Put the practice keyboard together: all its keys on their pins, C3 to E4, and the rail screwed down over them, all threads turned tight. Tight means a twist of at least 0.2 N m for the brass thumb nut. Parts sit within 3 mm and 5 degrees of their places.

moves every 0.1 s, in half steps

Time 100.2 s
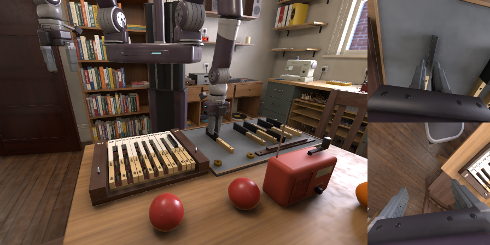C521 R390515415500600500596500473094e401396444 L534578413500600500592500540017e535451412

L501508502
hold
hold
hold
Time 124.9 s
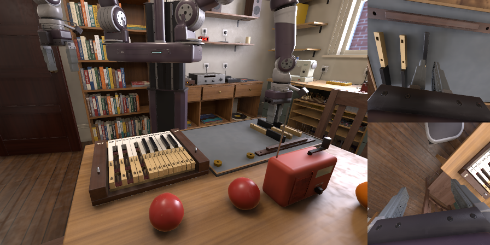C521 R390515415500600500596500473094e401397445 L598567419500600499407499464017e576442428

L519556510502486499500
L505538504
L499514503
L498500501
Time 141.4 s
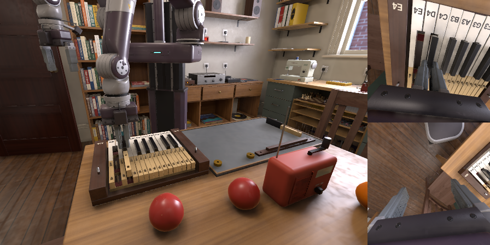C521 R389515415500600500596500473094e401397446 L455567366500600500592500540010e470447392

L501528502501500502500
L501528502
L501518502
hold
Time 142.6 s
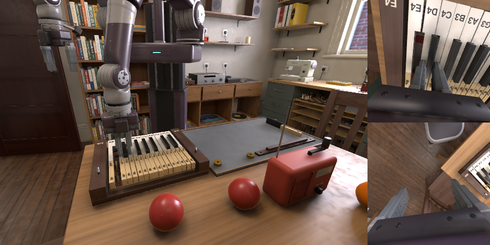C521 R389515415500600500596500473094e401397445 L455573366500600500592500540017e470452391

L511438508
L543444522
L578466540
L597484551
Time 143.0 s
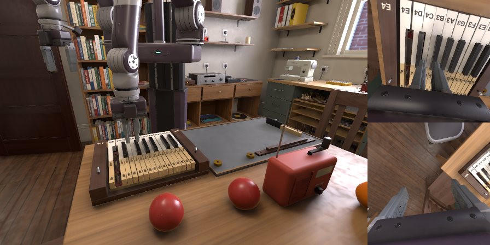C521 R389515415500600500596500473094e401397445 L463563371500600500592501539017e475441393

L602494553
L603498554
L603498554
L603498554
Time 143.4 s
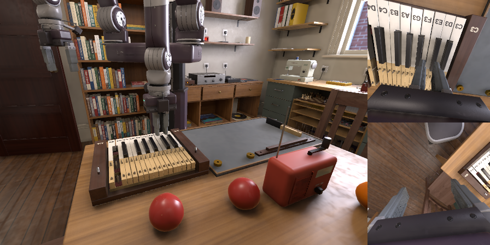C521 R390515415500600500596500473094e401397445 L482562380500600499592500539017e488436391

Re499500498 L603498554e582496497
L602498553e588498499
L602498553e594498503
Re500500500 L601498555e602502505
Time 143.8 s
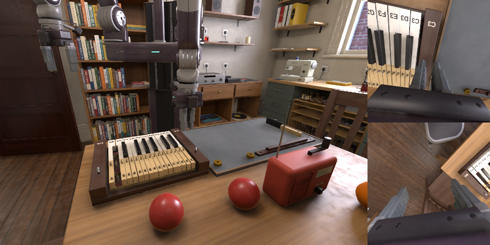C521 R390515415500600500596500473094e401397445 L507562392500600500592501539017e507436392

L600498553
L602498553
L603498554
L601500555
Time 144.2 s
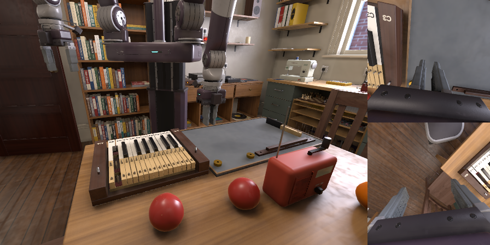C521 R390515415500600500596500473094e401397445 L529562403500600500592501539017e532436397

L601500555
L602498553
L602498553
L603498554502500499500
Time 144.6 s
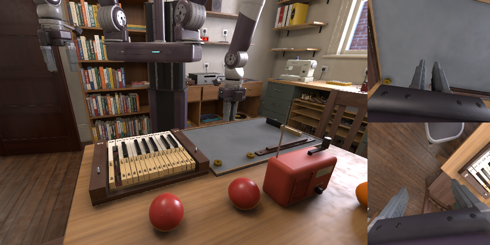C521 R390515415500600500596500473094e401397445 L548562413500600500592500539017e554436412

L603498554
L602498553501500497500
L600498553
L600498553
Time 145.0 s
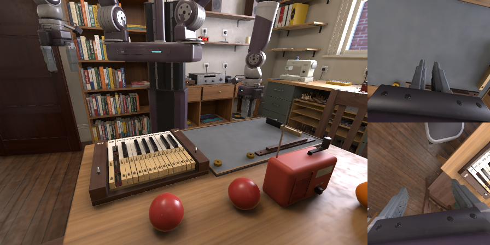C521 R390515415500600500596500473094e401397445 L572562425500600500592500539017e568436428

L602500553
L602500553
L605498553
L604496556
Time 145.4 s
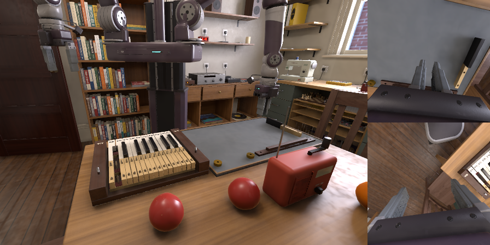C521 R390515415500600500596500473094e401397445 L594562436499600499592501539017e576438441

L602500557
L597510555
L589524548
L563546535
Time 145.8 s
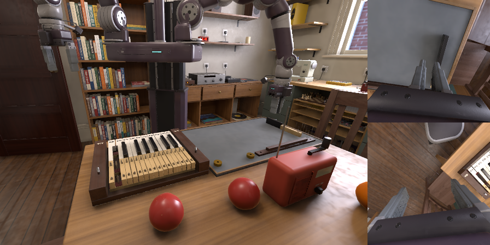C521 R390515415500600500596500473094e401397445 L615565446499600499592501539017e582447450

L536560522
L516542510
hold
hold
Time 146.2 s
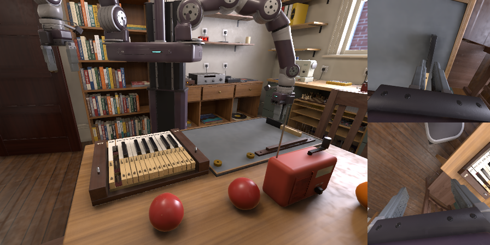C521 R390515415500600500596500473094e401397445 L620573449500600499592501539017e584457452

L498498501502500499500
hold
hold
L500518500
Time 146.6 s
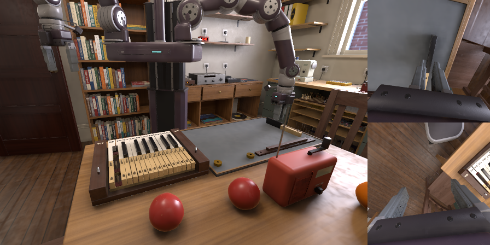C521 R390515415500600500596500473094e401397445 L620573449500600500592500539017e584457452

L500534500
L500526500
L500508500
hold
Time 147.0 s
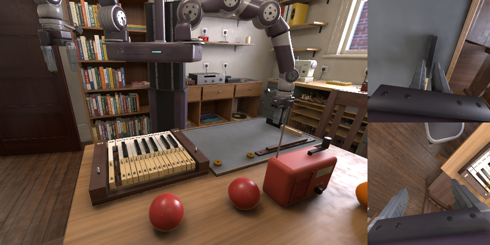C521 R390515415500600500596500473094e401397445 L620579449500600500592500539017e584462452

hold
hold
hold
L498498501500500500483
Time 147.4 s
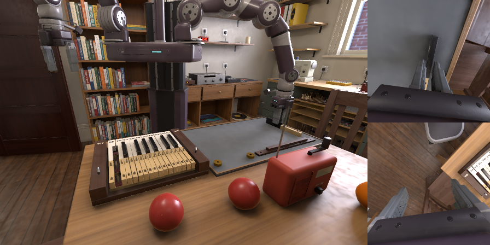C521 R390515415500600500596500473094e401397445 L620579449500600500592500539014e584462452

hold
hold
hold
L498478501
L500446500
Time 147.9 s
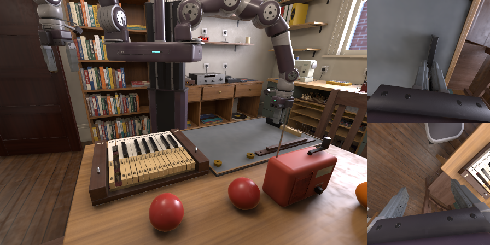C521 R390515415500600500596500473094e401397445 L620577449500600500592500539010e584461452

L494418497
L482404491
L458416481
L430446465
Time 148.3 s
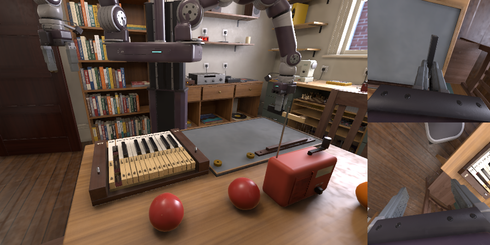C521 R390515415500600500596500473094e401397445 L616560447501600500592499539010e581443450

L408474454
L398490447
L395496447498500501500
L393498448
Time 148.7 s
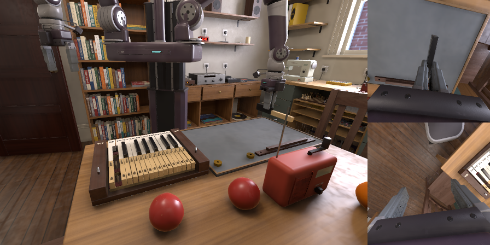C521 R390515415500600500596500473094e401397445 L596557437501600501592499539010e574434442

L394498449
L394498449
L393500448
L392500448
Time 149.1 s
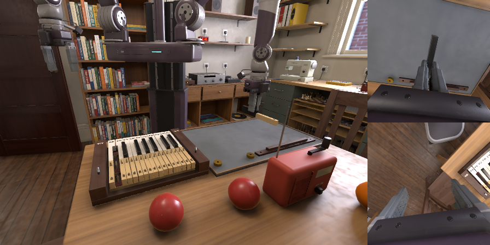C521 R390515415500600500596500473094e401397445 L574557425501600500592500539010e565430430

Re501500502 L393500450e457498423
L394500449e447500424
L394500449e434502426
L393498452e422502428
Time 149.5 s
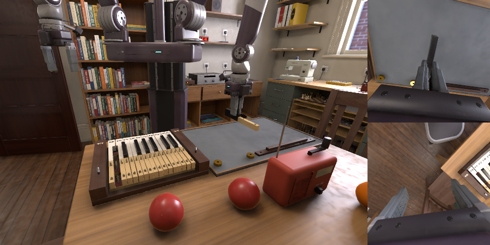C521 R390515415500600500596500473094e401397445 L552557414501600501592498539010e553430413

L393498452e412502431
L395500451e403502436
L395500451e396502444
L395500451e391502456
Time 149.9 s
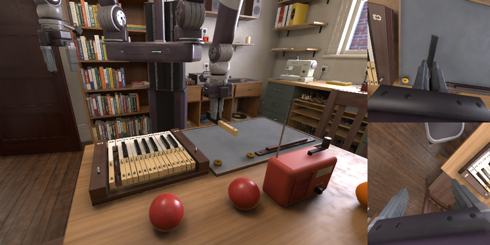C521 R390515415500600500596500473094e401397445 L533557405502600501592498539010e531431398

L397500450e392500466
L398500452e394500474
L398498452
L397500450
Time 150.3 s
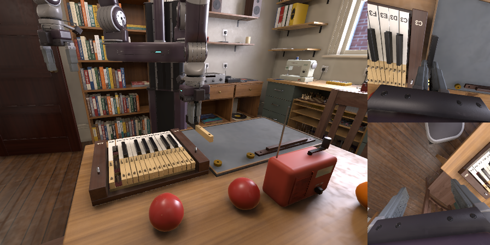C521 R390515415500600500596500473094e402397446 L508557393501600500592499539010e507430393

L399500449
L399500449
Re499500498 L401500448e425510512
L401500448e430514514
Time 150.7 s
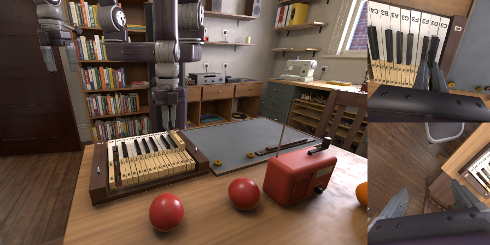C521 R389515415500600500596500473094e401397445 L486558382500600501592500540010e490432393

Re499502498 L398498447e434518512
L396498448498500501500
L396500448
L396502448
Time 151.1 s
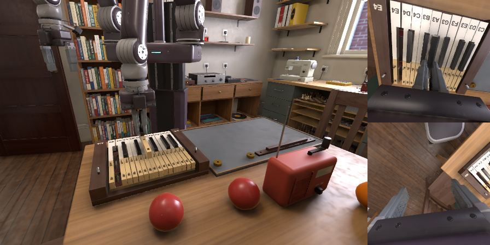C521 R389515415500600500596500473094e401397445 L464558371501600500592499540010e476436395

L406508454
L428522466
L453524479499500503500
L479512491
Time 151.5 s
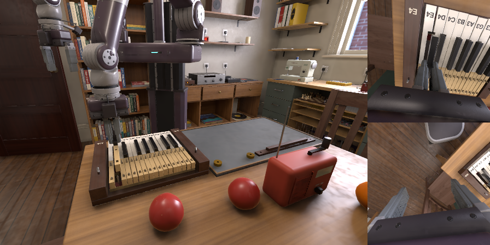C521 R389515415500600500596500473094e401397446 L448561364500600501592500539010e468445394

hold
L501498502
hold
hold
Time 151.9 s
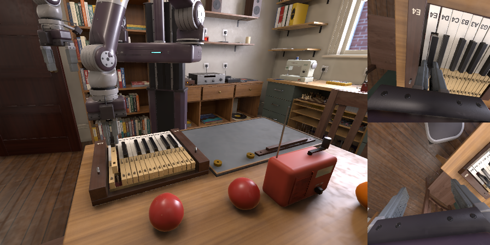C521 R389515415500600500596500473094e401397446 L448562363499600500592500539010e468446394

hold
L503498501
hold
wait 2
L503508505
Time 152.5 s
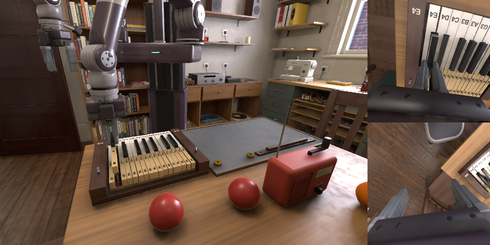C521 R389515415500600500596500473094e401397446 L448562363499600500592500539010e468446394

L504516507503500501500
L503520505
L501520502
L501524502498500501500
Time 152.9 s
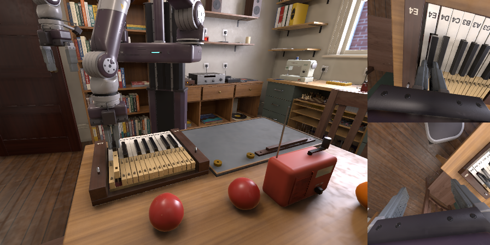C521 R389515415500600500596500473094e401397446 L448566364499600502592500539010e468449393

L501526502
L501528502
L501526502
L501516502
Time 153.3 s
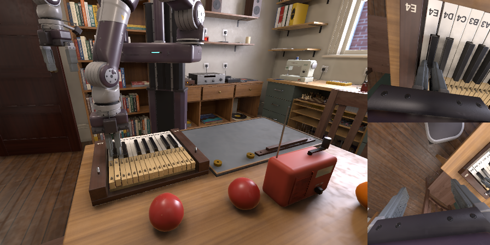C521 R389515415500600500596500473094e401397446 L448572364499600501592500539010e467455392

L501506502
L501502502
hold
L501502502500500500510
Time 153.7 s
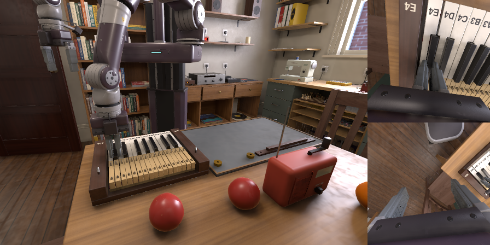C521 R389515415500600500596500473094e401397445 L448573364499600501592501539010e467455392

L501502502500500500507
hold
hold
L504494503
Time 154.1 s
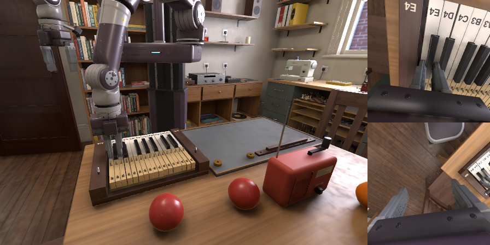C521 R389515415500600500596500473094e401397445 L448573364499600501592500539017e467456392

L504468503499500498500
L510442502499496498500
L543446509499486498500
L579464517499474498500
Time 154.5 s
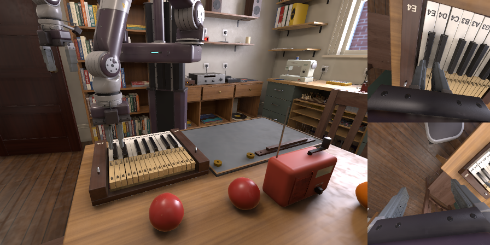C521 R389515415500600500596500473094e401397446 L452564364500600500590500544017e470447393

L602482521500468500500
L609494522500464500500
L609498522500464500500
L607498523500464500500
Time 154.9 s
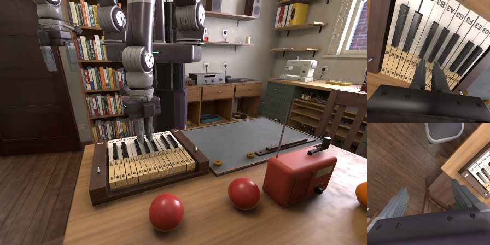C521 R390515415500600500596500473094e401397445 L474562368499600500576501564017e483440391

L608498525502464499500
L610498524502464499500
L610498524499464498500
L610500524499464498500
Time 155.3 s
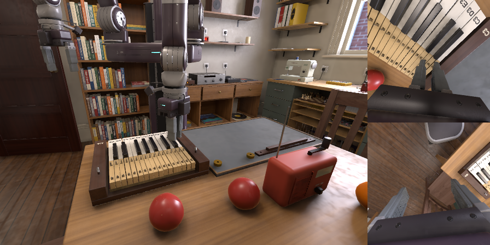C521 R390515415500600500596500473094e401397445 L497562373499600500557501582017e499437389

L609498522502464499500
L609498522502464499500
L610500524499464498500
L609500522499464498500
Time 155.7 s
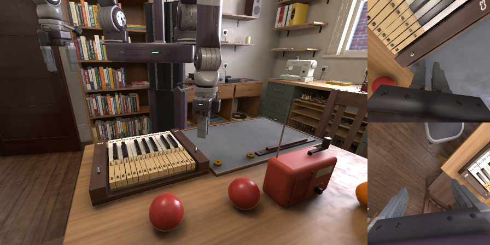C521 R390515415500600500596500473094e401397445 L517562377499600500537500593017e518437390

L609498522500464500500
L609498522502464499500
L610498524501464497500
L610498524501464497500
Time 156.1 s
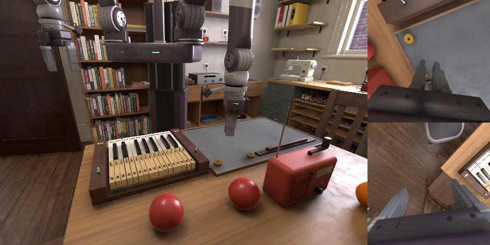C521 R390515415500600500596500473094e401397445 L543562382499600500508500600017e537437396

L610498521499464498500
L611498523499464498500
L610498524501464497500
L607502523501464497500
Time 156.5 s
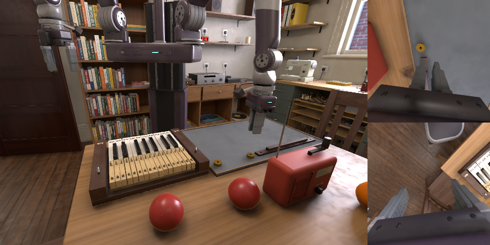C521 R390515415500600500596500473094e401397445 L566562386499600500481500598017e552439403

L600518522501468497500
L587536520501472497500
L559554514501480497500
L531562508499490498500
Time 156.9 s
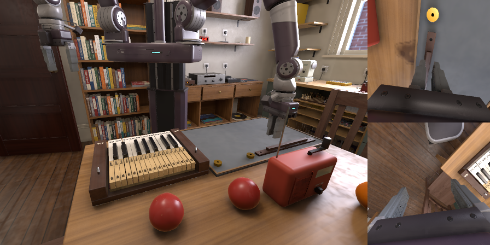C521 R390515415500600500596500473094e401397445 L584570389499600500462499593017e563449408

L512540505499496498500
L502512504
hold
hold
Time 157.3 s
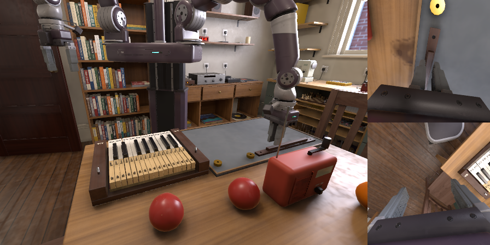C521 R390515415500600500596500473094e401397445 L585575389499600500461500592017e564455409

hold
hold
L497512499
L496524500
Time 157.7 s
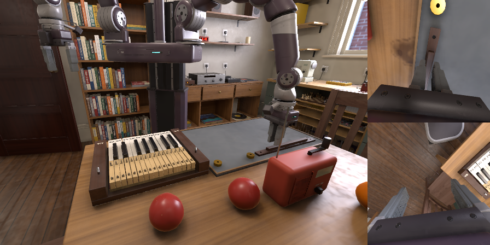C521 R390515415500600500596500473094e401397445 L585576389500600500461500592017e564456408

L494530501
L498528501499502498500
L498516501
hold
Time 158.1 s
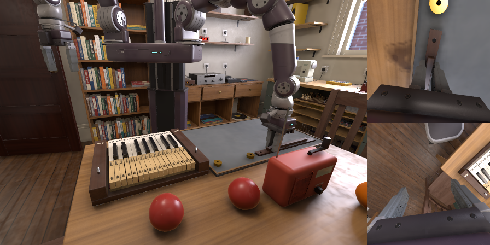C521 R390515415500600500596500473094e401397445 L585582389500600500461500592017e564461408

hold
L499498503
hold
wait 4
L497498504500500500483
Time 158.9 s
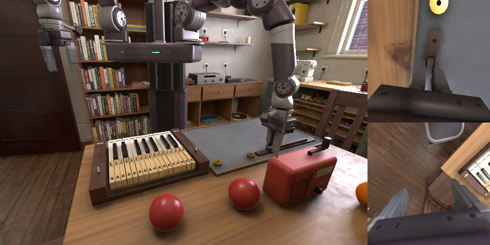C521 R390515415500600500596500473094e401397445 L585582389500600500461500592017e564461408

hold
hold
hold
L498480501
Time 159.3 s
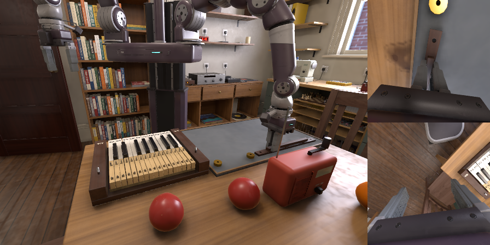C521 R390515415500600500596500473094e401397445 L584582389500600500461500592013e564461408

L498450501
L500424500
L498410501
L480416497
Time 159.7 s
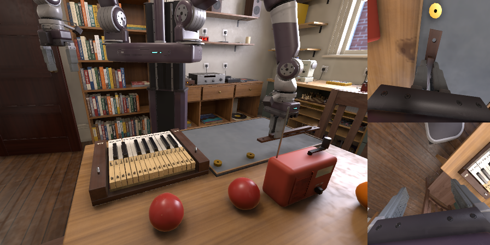C521 R390515415500600500596500473094e401397445 L584568389500600500461501592013e562448409

L451432485
L423456475
L405480469
L396496466
